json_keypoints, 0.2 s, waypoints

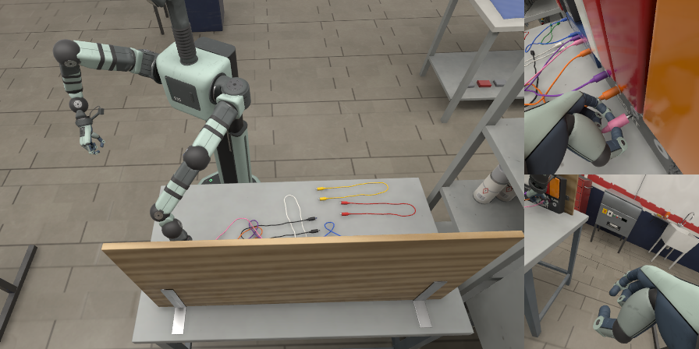R 404 -290 154, -11 41 -91, 97 26 0, 10, tips 14 24 91, 15 55 92, 5 37 63, -9 34 56. L 629 336 31, 55 10 -83, 48 -85 22, 2, tips 15 -29 90, 17 -50 91, 5 -38 52, -8 -37 46. Base. Camera 883 791 1247, -51 -30 -81, -48 88 -3
{"right": {"points": [417.1, -338.7, 262.5, 389.4, -293.5, 153.8, 418.2, -285.8, 153.8], "thumb": [14.4, 23.5, 90.8], "index": [14.8, 55.1, 91.7], "middle": [5.3, 36.6, 62.6], "ring": [-8.5, 33.9, 55.9]}, "left": {"points": [563.1, 324.2, 130.6, 634.6, 326.7, 33.6, 624.0, 345.6, 28.8], "thumb": [15.1, -29.0, 90.1], "index": [16.5, -49.8, 91.4], "middle": [5.2, -37.6, 52.2], "ring": [-8.5, -36.8, 46.0]}, "base": [0.0, 0.0, 0.000]}

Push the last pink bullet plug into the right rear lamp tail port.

{"right": {"points": [416.8, -338.9, 262.6, 389.0, -293.8, 153.9, 418.0, -286.0, 153.9], "thumb": [14.4, 22.9, 90.4], "index": [14.8, 55.3, 91.8], "middle": [5.3, 36.4, 63.1], "ring": [-8.5, 33.8, 56.3]}, "left": {"points": [568.5, 327.6, 131.4, 639.6, 331.1, 34.3, 630.1, 348.1, 30.0], "thumb": [16.4, -36.9, 86.6], "index": [17.2, -41.7, 87.0], "middle": [5.2, -37.7, 52.2], "ring": [-8.4, -36.8, 45.9]}}
